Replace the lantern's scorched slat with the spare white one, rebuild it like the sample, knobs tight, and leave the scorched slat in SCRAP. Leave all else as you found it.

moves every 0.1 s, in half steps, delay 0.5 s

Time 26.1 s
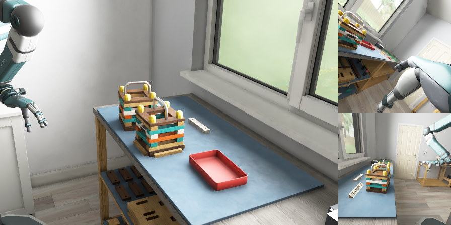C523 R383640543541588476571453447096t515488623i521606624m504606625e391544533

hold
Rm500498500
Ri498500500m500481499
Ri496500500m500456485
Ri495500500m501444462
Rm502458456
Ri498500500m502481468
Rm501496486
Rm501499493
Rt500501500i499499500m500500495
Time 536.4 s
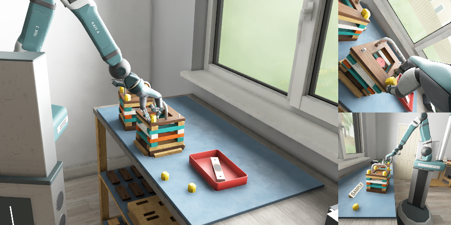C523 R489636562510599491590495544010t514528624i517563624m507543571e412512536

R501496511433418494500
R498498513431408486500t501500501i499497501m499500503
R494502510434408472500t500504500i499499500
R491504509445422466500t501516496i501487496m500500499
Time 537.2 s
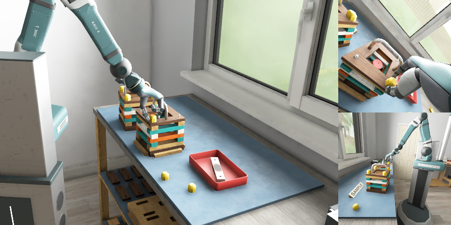C523 R489635562511599489589495546015t515524624i516565625m506543573e411512536

R500498488572592511500t501508498i501493498m501500500
R498500488565578498500t503498500i499501500m500500502
R500498496512516498500t503497500i501502500
R503496505457450501500
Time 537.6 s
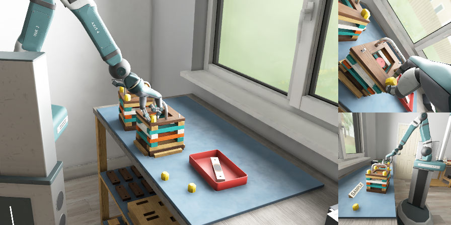C523 R489636562509599491590495543010t515528624i515563624m506543571e412512536

R502496512431416495500
R498498513430408484500i499498501m500500503
R494500510434408472500t500499501
R490502508445422466500i499497501
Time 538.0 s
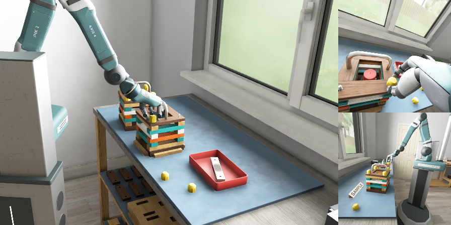C523 R489636562509594533599496485013t513527624i516565625m507543571e413512535

R497502504489484492500t500501500i500498499
R505500497536552524500t501512497i502488496m500500499
R509498491561586533500t502524493i504477491m500500497
R505498488568592524500t502520494i503481493m500500498
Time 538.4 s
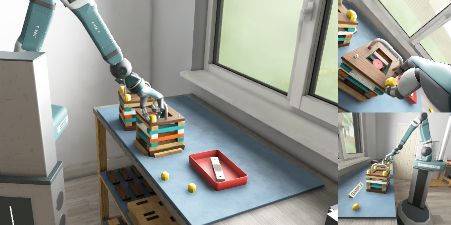C523 R489635562511599489589495546015t515524624i516566625m506543573e411512536

R499500487572592511500t501506499i500495499m500500501
R497500486564578501500t501497501i499503501
R499498494513516499500t501494501i499505501
R503498505457448501500
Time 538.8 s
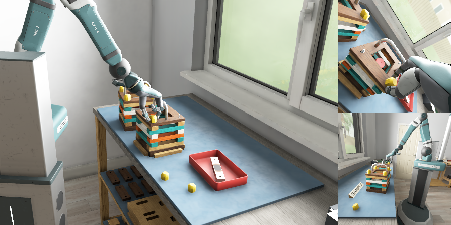C523 R489635562510599491590495543013t515525624i516563625m506543574e411512536

R501498511431416495500t500498500
R498498513430408484500t500502500i499503500
R492500511434408470500
R490502510441416464500
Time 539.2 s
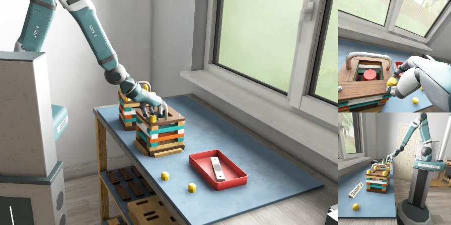C523 R489635562509594533599496484014t514525624i516565626m506543574e412512535

R493502508463448475500i500501499
hold
hold
R498500501500500500500
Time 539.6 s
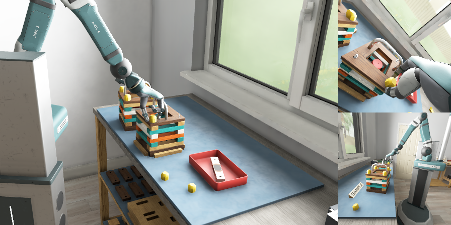C523 R489635562511599489589495546018t515523624i515568626m506543574e412512536

hold
hold
Rt500506500i500495500
R502500499505508504500i500490501
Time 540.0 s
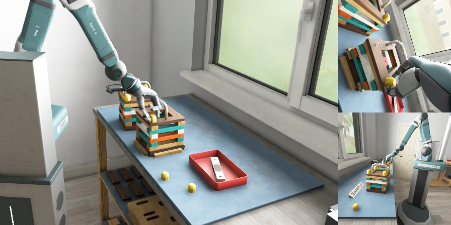C523 R489635563531592475569497572018t515524625i515569625m506543574e411512537

R504500495527538520500t500502499i500497500
R510498492548570533500t501507498i501497498m500500499
R509498491561586533500t502516495i502489495m500500497
R505498488567592523500t502515496m500500498
R501500486571592509500t501504499i500497500m500499500
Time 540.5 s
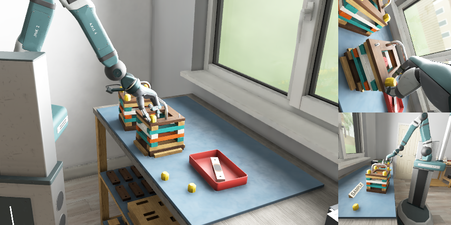C523 R489635563531592475569497572017t515524625i515569625m506543574e411512537

R499500487565578498500t501496501i499502502m500500502
R501498497513516499500t501494501i499505501
R504496507455450502500
R501496511431416495500i500503500
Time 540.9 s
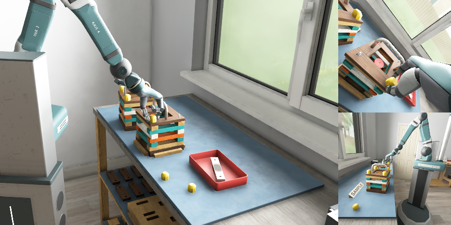C523 R489636562506600497594496535012t514527624i516564624m506543573e412512536

R497498511430408484500t501507500i500494500m500500501
R492502511434408470500t501507500i500494500
R491504509445422466500t501507500i500493500
R497500504490484494500t501505499i501494499
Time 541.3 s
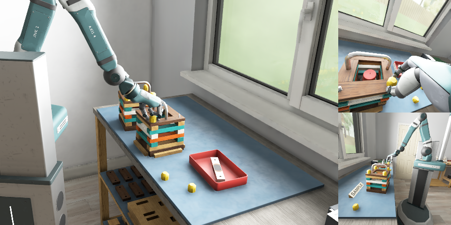C523 R489636562508595530599496489015t514525624i515567626m507543573e413512535

R505498497536552524500t501514496i503485495m500500497
R509498491560584531500t502523492i504477491
R505498488568592524500t502519494i503481493
R500498488572592511500t501506499i500495499m500500501
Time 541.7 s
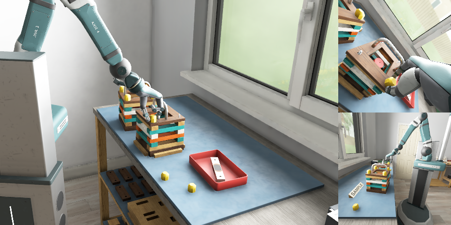C523 R489635562516598485584495554013t515526625i515565626m507543574e411512536

R498500488566578500500t502498501i499503501m500500502
R500498496513516499500t503496501i499505501
R503496505457450501500t503494500i500506500m500500502
R502496512431416495500t502494499i500507499m500500501
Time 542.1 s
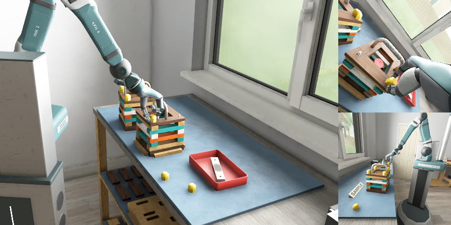C523 R489636562506600497594495535010t514528624i516562625m507543572e412512536

R498500513430408484500t501508499i500493499
R492502511434408470500t500508500i500493500
R489502508445422466500t500512500i500494500
R497500504489484492500t500502499i500497499
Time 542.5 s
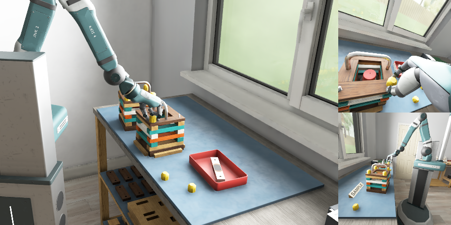C523 R489635562507595530599496488014t514526625i515566626m507543573e412512535

R507498496536552524500t500510497i502488496m500500498
R510498492561586533500t501518494i503478492m500500497
R505498488568592524500t502518495i503482494
R499500487571590509500t502506499i501495499m500500501
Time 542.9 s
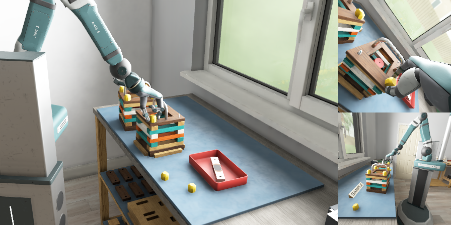C523 R489635562515598485584495554013t515526625i515565626m507543574e411512536

R498500488565578498500t502498501i500503501
R500498496513516499500t502496500i499505500m500500502
R504498507457450501500t502494500i500506500
R502498512431416495500t501496500i500505500
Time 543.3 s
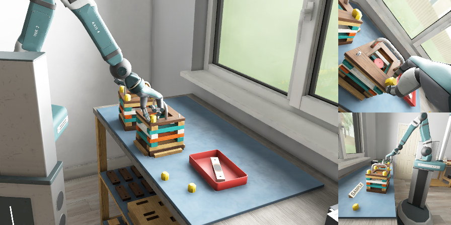C523 R489636562506600497594495534011t514527625i515563625m507543573e412512536

R497498511430408484500t500508500i500494500m499500500
R492500511434408470500t501508500i500494500
R490502510445422466500t500508499i500493499
R497500504490484494500t501506498i501494498
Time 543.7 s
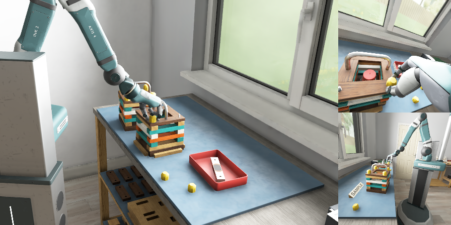C523 R489635562508595530599495489015t514525625i515566626m507543574e412512535

R507498496536552524500t501515495i502485495m500500498
R509498491560586531500t502520494i503481494m500500497
R505498488568592524500t501513497i501489497m500500498
R500500488572592511500t501504500i501497500m500500501
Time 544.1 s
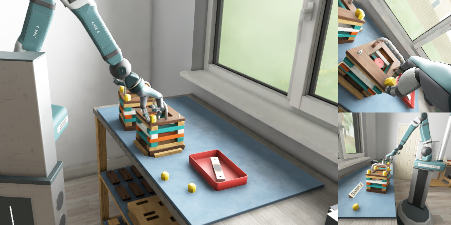C523 R489635562516598485584495554013t515526625i515565626m506543574e411512536

R498500488566578500500t502498500i500502500m500500502
R500498496513516499500t502496500i500504500
R503498505457448501500t502495500i500504500
R501498511431416495500i500503500
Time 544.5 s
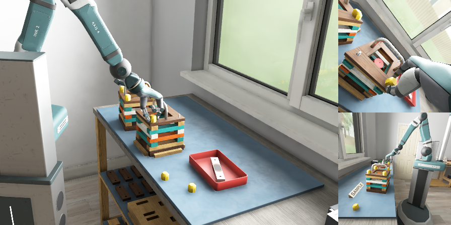C523 R489636562506600497594495535011t514527624i516563625m506544572e412512536

R497498511430408484500t501500500i500503500
R492500511434408470500t500501500
R490502510441416464500m500500501
R493502508463448475500t500501500
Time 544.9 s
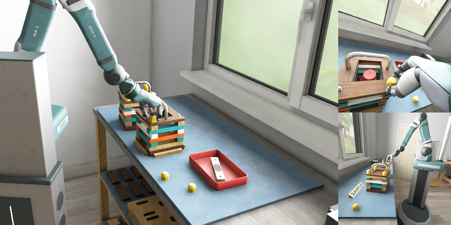C523 R489635562508595530599496488015t514525625i516566626m506544573e412512535

R497502504
Ri499500500
R498500501500500500500
hold
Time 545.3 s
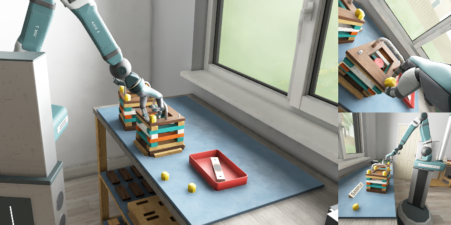C523 R489635562515598485584495554019t515522625i516569626m506544574e411512536

R500500500t500507500i500494500
Rt500511500
R502500499505506504500t500502500i500494500
R505498497527536520500t500499499i500494499
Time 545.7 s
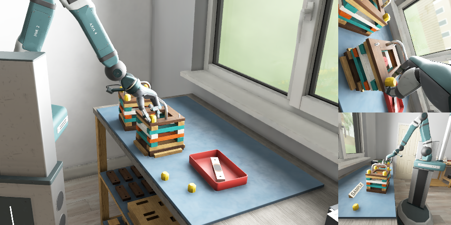C523 R489635563531592475569497572018t515523625i516570626m506544574e411512537

R511498494548570533500t501511497i501490497m500500499
R509498491561588533500t502521494i503482494m500500497
R504498486567592523500t502520495i502484495m500500498
R499500487571592509500t501505499i501495499m500500501
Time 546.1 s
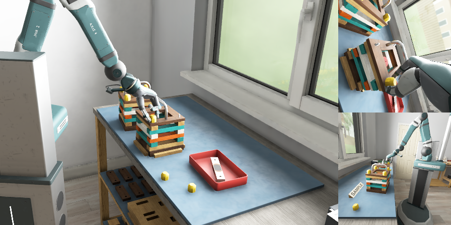C523 R489635562531592475569497572014t515526625i515566626m506544574e411512537

R498502488566578500500t501497500i500502500
R500500496513516499500t502494500i500504500
R503498505457450501500t502494500i500505500
R501496511431416495500
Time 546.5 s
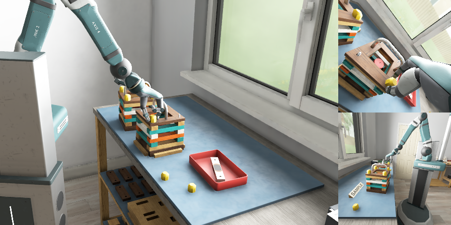C523 R489636562506600497594496535012t514526625i515563625m506544573e412512536

R498498513430408484500t500507500i500494500
R492500511434408470500t500513500i500494500
R491502509445422466500i500493500
R497500504489484492500t501504499i501494498
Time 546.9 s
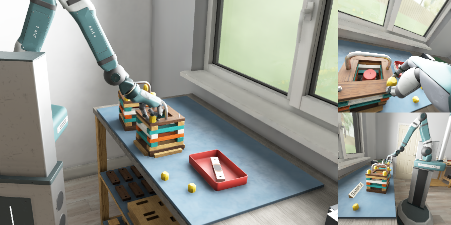C523 R489636562507595530599496488015t514525624i515566626m506544574e413512535

R505498497536552524500t501512496i502484495m500500497
R510498492560584531500t503521492i504475490
R505498488568592524500t503519494i503480493
R498500488572592511500t502507499i501495499m500500501
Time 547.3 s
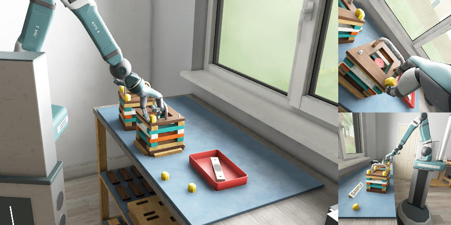C523 R489635562515598485584495554013t515526625i515565626m506544574e411512536

R496502489566580500500t502498501i500503501m500500502
R499500498515518499500t503496501i500505501
R504498507458452502500t503495501i500506500m500500501
R503496510432418496500t502495500i500506499m500500501
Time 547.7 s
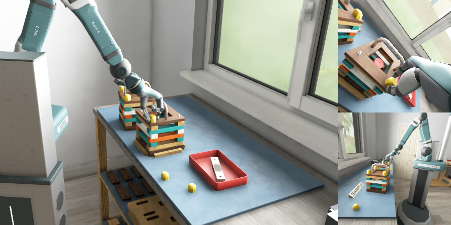C523 R489636562507600496593495535012t513526625i515563625m506544572e412512536

R497498511430408484500t501510499i500493499
R492502511434408470500t501511499i500493499
R491504509445422466500t501509499i500494500
R500500504489484492500i500496499
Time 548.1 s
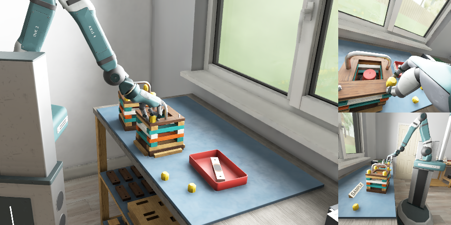C523 R489636562508595529599495489015t513525625i515566626m506544573e413512535

R508498498536552524500t501515496i502486496m500500498
R510498492561586533500t502524492i504478492m500500497
R505498488568594524500t503521494i503482494m500500498
R500498488574592510500t502506499i500495499m500500501
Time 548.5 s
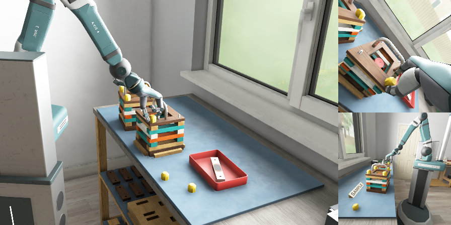C523 R489636562515598485584495554012t515527625i515565626m506544574e411512536

R498500488566578500500t503497500i499503500m500500502
R501498497513518499500t503495500i499505500
R504496507458452502500t502494500i500506500m500500501
R503496510433418494500t501495500i500505500
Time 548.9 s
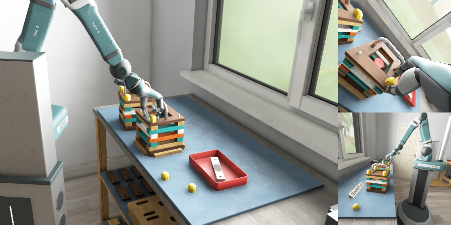C523 R489636562506600496593495535011t513528625i516563625m506544573e412512536

R497500511431408483500t501507500i500495500
R492502511434408470500t501508500i500494500
R491502509445422466500i500494500
R497500504490484494500t500503499
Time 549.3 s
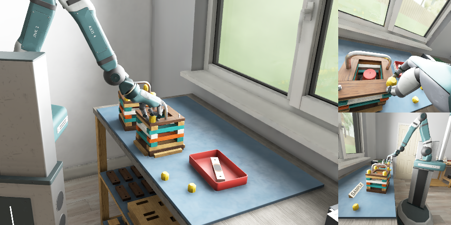C523 R489636562508595529599495489014t514525625i515566625m506544574e413512535

R507498496537552525500t500511497i501490497m500500499
R509498491560584531500t502520493i503481493m500500497
R505498488567592523500t502519495i503483495m500500498
R500500488572592511500t501506499i500496499m500500501
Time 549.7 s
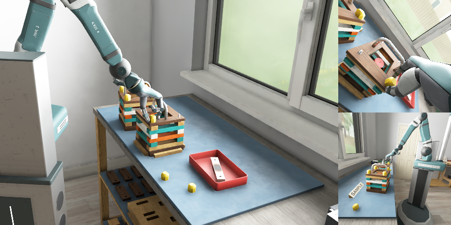C523 R489636562516598485584495554014t515526625i515565626m506544574e411512536

R498500488564578501500t502498501i500503501
R500498496513516499500t502495500i499505500
R504498507457450501500t502494500i500506500
R502498512431416495500t502495500i500506500
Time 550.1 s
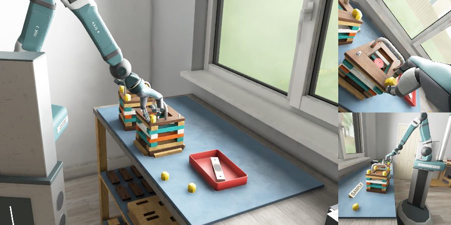C523 R489636562506600497594495535011t514527625i515563625m507544573e412512536

R497500511430408484500t501499500i500503500
R492500511434408470500t501502500
R490502510441416464500
R492502507463448475500
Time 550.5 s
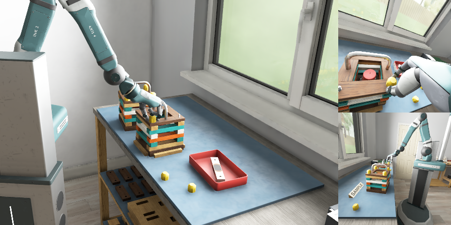C523 R489636562508595530599496488015t513525625i515566626m507544574e412512535

hold
R498500501497496499500
Ri500499500
hold
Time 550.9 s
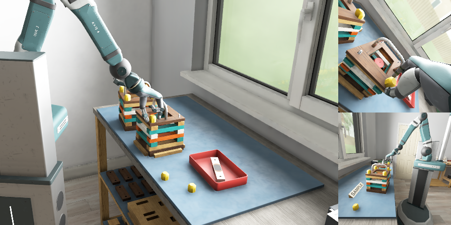C523 R489635562515598485584495554020t515522625i515571626m507544574e411512536

hold
hold
Rt500506500i500494500
R502502499506508503500
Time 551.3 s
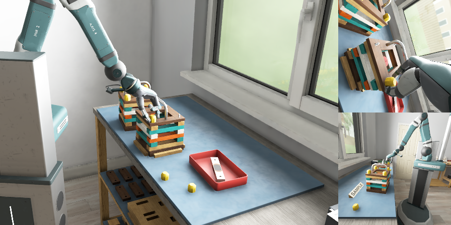C523 R489635562531592474569497573019t515523625i515570626m507544574e411512537

R505500497527538520500t500506500i500493500
R511498494548570533500t500502499i500497499
R509496491561586533500t501511497i501489497m500500499
R505498488567592523500t502512497i502489497m500500498
R499500487571592509500t501504500i501497500m500500499
R498500488565578498500t501498501i500502501m500500501
